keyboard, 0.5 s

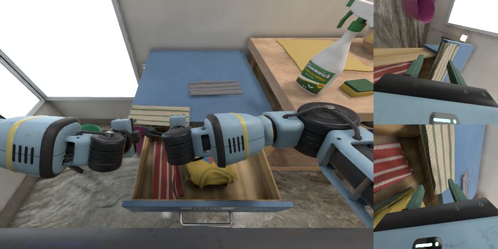R -30 432 328, -6 65 76, -5 -76 65, 60. L -193 431 312, -6 65 75, -6 -76 65, 59. Base. Head 0 52. Camera 570, 0 79 62, 100 0 0

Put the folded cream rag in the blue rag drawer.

R> f12 w10 i4 e4 L> a1 f13 w20 i4 e4
